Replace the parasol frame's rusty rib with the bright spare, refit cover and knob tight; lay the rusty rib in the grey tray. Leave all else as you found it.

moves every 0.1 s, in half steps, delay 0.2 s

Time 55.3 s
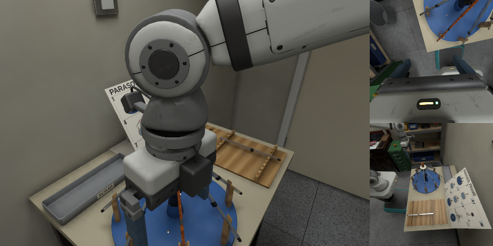C530 R496571303500600499569500572110e586489294

hold
B504500502
B515500506
B526500511
B532501516
B531501518
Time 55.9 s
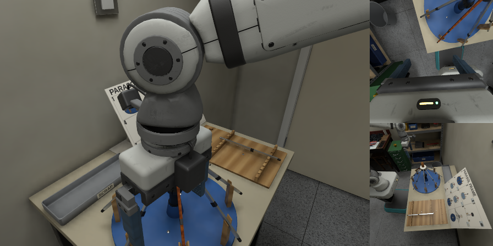C530 R492571307500600499569500573110e581489298

B523501515
hold
hold
hold
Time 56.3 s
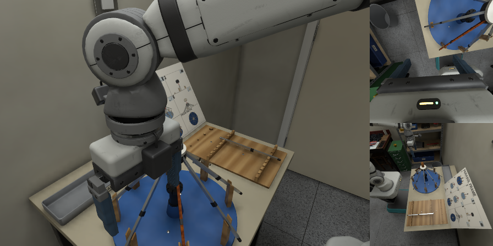C530 R484571310500600499567500575110e574489303

hold
hold
hold
R502488513500506500460 B500500500
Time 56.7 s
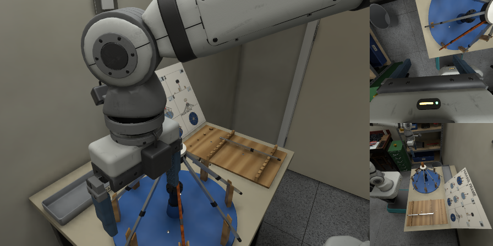C530 R485571310500600499567500575110e574489303

R503478528500512500460
R506470540500520500460
R506466542500528500460
R508466547500534500460
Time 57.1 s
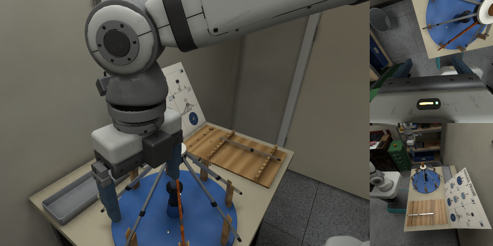C530 R485567315500600499572500569094e575489304

R506468551501536501461
R506470551501536499500
R506472551501536499500
R506476554500536500500
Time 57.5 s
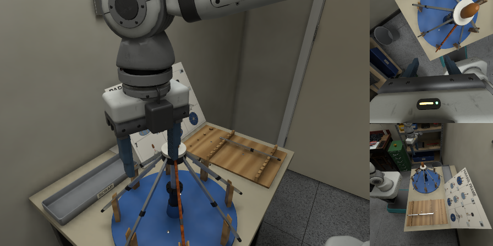C530 R487560325500600499587500549058e577489306

R508478555501536501500
R508482555501534501500
R506486557500534500500
R508490558500536500500
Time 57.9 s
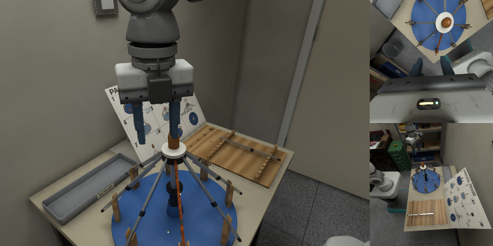C530 R488556336499600500597501524046e576489308

R506494559501536499500
R506500554501532499500
R505506547500526500500
R505510538501518501500
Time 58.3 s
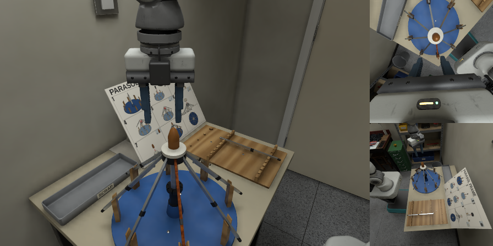C530 R489555348500600500600500499046e574490311

R505510530501510501500
R502508518
hold
R500500500501500499500
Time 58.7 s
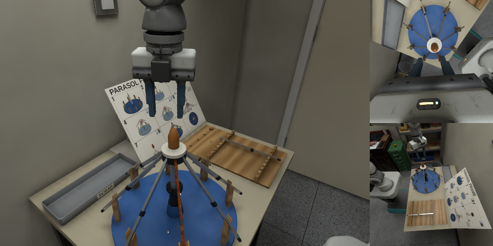C530 R490557355499600500600501490046e573490313

hold
hold
R513514507
R524530513
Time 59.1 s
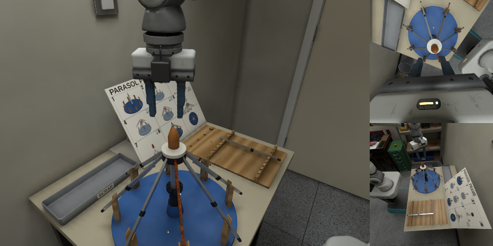C530 R490557355500600500599500490046e572490313

R520544511
R507552504
R500556500
R500552500
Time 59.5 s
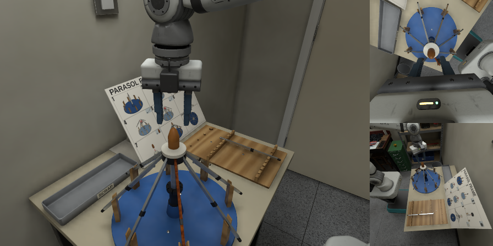C530 R493565357500600500599500490046e573490313

R501540499
R500526500
R500514500
R500508500
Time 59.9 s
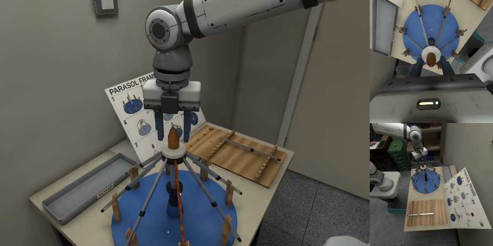C530 R493574357500600500599500490046e572490314

R500504500
R500502500
R500500500500500500466
hold
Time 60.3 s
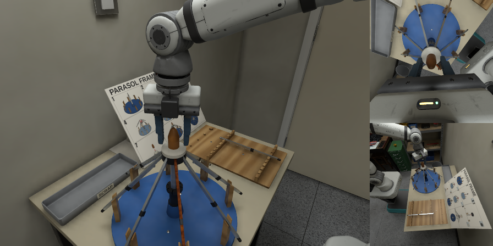C530 R493575357500600501599500490046e571490314

hold
hold
hold
hold
hold
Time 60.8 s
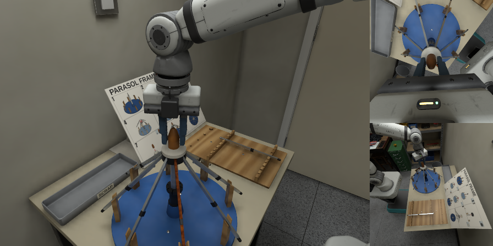C530 R493575357500600501599500490026e571490314

hold
R500500500500456500500
R500500500499410499500
R500500500499388499500
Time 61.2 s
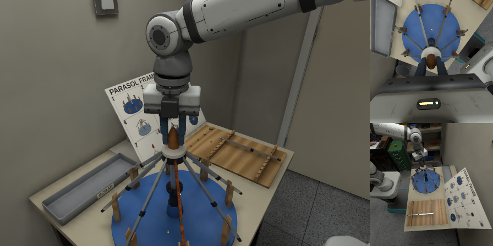C530 R493575357500600500600500501025e572490314

R500500500499388499500
R500500500500388500500
R500500500500388500500
R499500499501388499500
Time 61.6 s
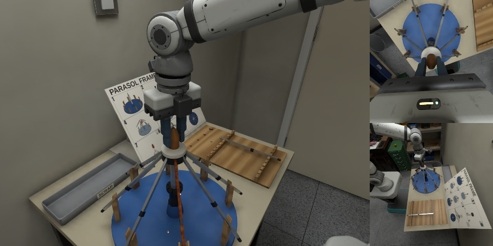C530 R493575357500600500568500573025e572490314

R499500499501388499500
R499500499501388499500
R499500499501390499500
R499500499501390499500
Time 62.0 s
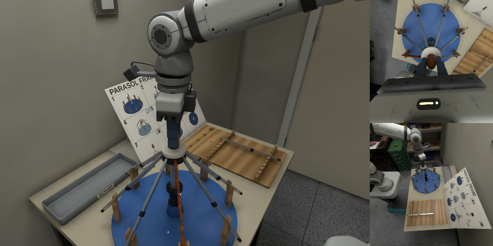C530 R493575357500600500484500599025e572490314

R497500497501388499500
R499500496500388500500
R499500496499388499500
R499500496499388499500
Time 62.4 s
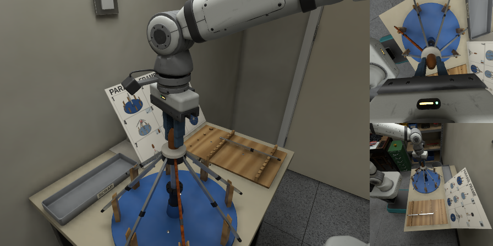C530 R493575357500600500418500557025e572490314

R499500496499388499500
R500500494499388499500
R501502496499388499500
R501502496500388497500
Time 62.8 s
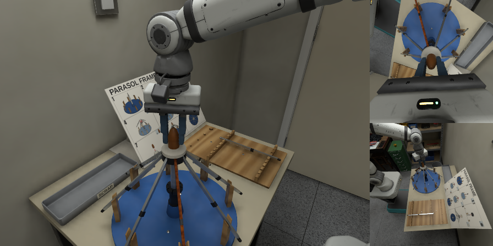C530 R493575357500600500401500490025e572490314

R501502496500394497500
R501502496500428497500
R501502496499466499510
R501502496499490499509
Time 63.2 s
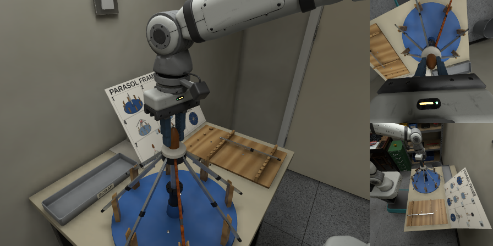C530 R493575357500600500432500427025e571490314

hold
hold
R501498501501508499500
R501498501500546500500
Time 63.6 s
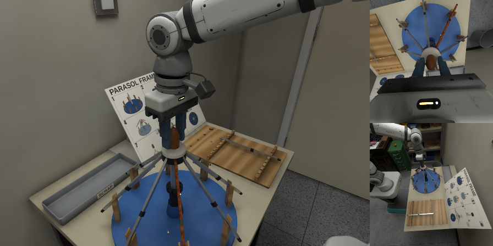C530 R493575357500600500434500425034e571491314

R500500500500588500500
R500500500501610501500
R500500500501614501500
R501500499500614500500
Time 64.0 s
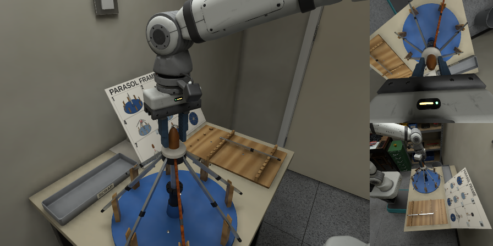C530 R493575357500600500405500468034e571490314

R500500500500614500500
R500500500500614500500
R500498500501614501500
R500498500501614501500
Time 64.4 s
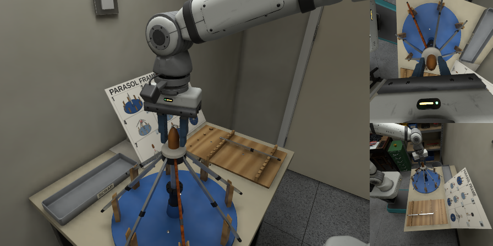C530 R493575357500600500413500548034e571490314

R500500500499612501500
R500500500499612501500
R500500500500614500500
R500500500500614500500
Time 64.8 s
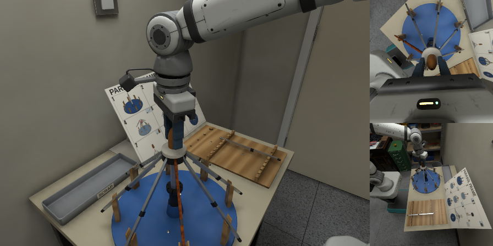C530 R493575357500600500476500597034e572490314

R500500500500614500500
R500500500500614500500
R501500499501614501500
R500500500501614501500
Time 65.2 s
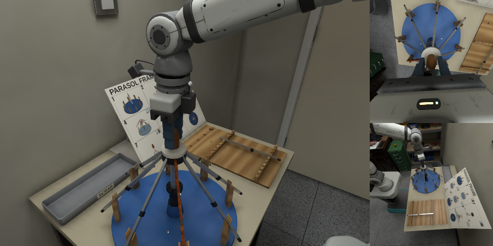C530 R493575357500600500555500583034e571490314

R500498500499614501500
R500500500499614501500
R500500500500614500500
R500500500500614500500
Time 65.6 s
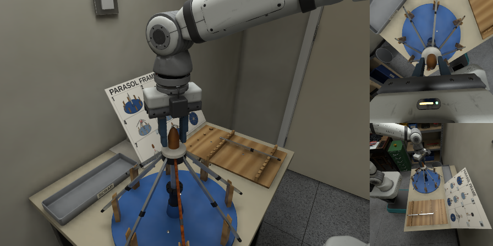C530 R493575357500600500599500516034e571490314

R500500500501614501500
R501500499501614501500
R501498499500612500500
R500500500500612500500
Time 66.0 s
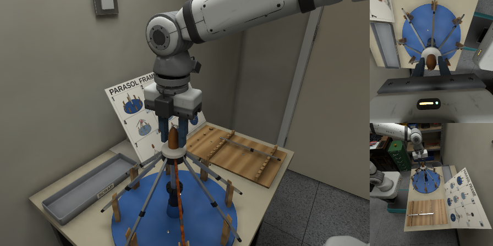C530 R493575357500600500579500438034e572490314

R499500501501614501500
R500500500501614501500
R500498500499608501478
R500500500500572500500
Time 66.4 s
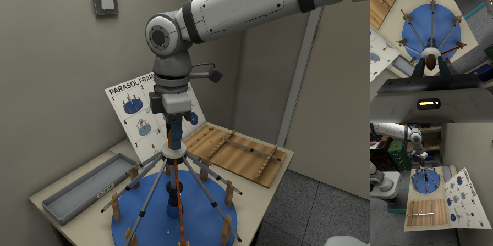C530 R493575357500600500508500400034e571490314

R500500500500534500500
hold
R500500497500502500500
hold
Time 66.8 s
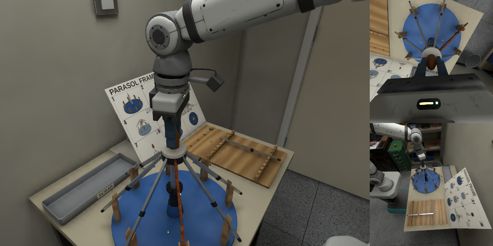C530 R493575357500600500474500403025e571491314

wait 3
R500500497500454500500
R500500497500408500500
R500500497500386500500
R500500497500384500500
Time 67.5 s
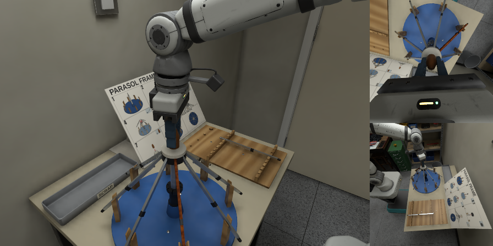C530 R493575357500600500494500400025e571490314

R501500499499384499500
R501500499500384497500
R501500499500384497500
R501500499499384499500
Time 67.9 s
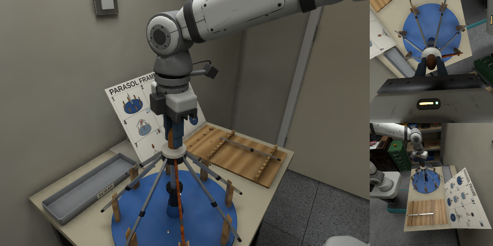C530 R493575357500600500569500428025e572490314

R500500497499384499500
R500500497499386499500
R500500497500386497500
R500500497500386497500
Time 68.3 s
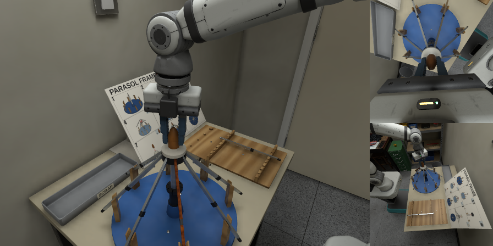C530 R493575357499600500600501503025e572490314

R500500497500386497500
R500500497500386497500
R500500497500386497500
R500500497500386497500
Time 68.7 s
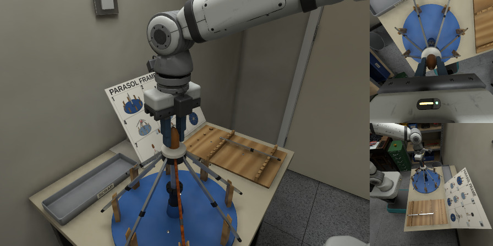C530 R493575357499600500557500582025e572490314

R500500497501386499500
R500500497501386499500
R500500497501386499500
R500502497501386499500
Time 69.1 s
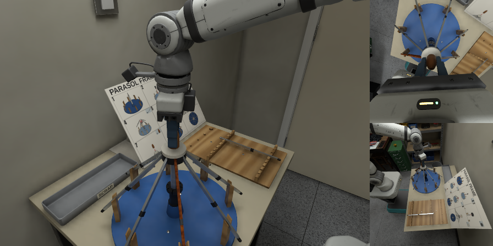C530 R493575357500600500479500598025e572490314

R500502497500386500500
R500502497499386499500
R500502497500386497500
R500502497500386497500
